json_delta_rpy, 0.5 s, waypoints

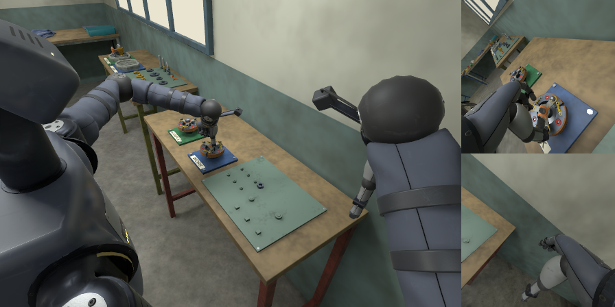R 505 -275 356, 0 0 -100, 100 0 0, 96, tips 15 -12 123, 21 106 124, 4 106 125, -13 107 122, -28 104 102. L 554 385 85, 0 0 -100, -33 -94 0, 26, tips 17 -19 107, 16 -75 108, 7 -44 74, -10 -40 66, -21 -39 60. Base. Camera 131 -389 672, 45 67 -60, 83 -56 0

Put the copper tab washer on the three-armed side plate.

{"right": {"position": {"x": 0.1, "y": 0.1, "z": 0.0}}, "left": {"position": {"x": 5.6, "y": -5.7, "z": -1.4}, "rotation": {"roll": 0.1, "pitch": -0.2, "yaw": -40.5}, "thumb": {"thumb_x": -0.4, "thumb_y": 0.2, "thumb_z": 0.8}, "index": {"index_x": 0.0, "index_y": -0.1, "index_z": 0.0}, "middle": {"middle_x": 0.0, "middle_y": 0.0, "middle_z": 0.1}, "ring": {"ring_x": -0.1, "ring_y": 0.0, "ring_z": 0.1}, "little": {"little_x": 0.3, "little_y": 0.0, "little_z": 0.1}}}
